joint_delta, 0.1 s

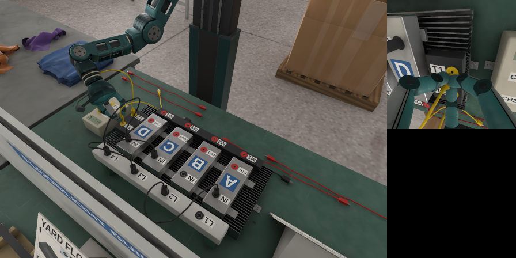R joints 20 31 61 54 -92 110, 530 -29 122, -12 32 -94, -54 -81 -21, 2, tips 0 -12 151, 1 1 150, -12 7 150. Torso joints 811. Base. Camera 918 547 769, -57 -36 -74, -55 83 3

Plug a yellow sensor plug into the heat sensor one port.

R499501491499505494504t498523485i493496495m526478476
